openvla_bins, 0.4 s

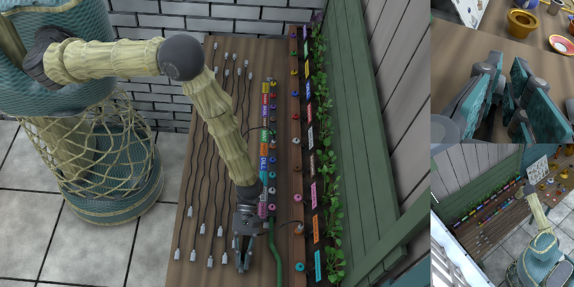R 82 362 1227, -10 98 -15, -99 -10 6, 13. Base. Camera 1246, 0 -57 -82

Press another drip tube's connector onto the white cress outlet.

128 107 108 129 126 127 0 128 128 128
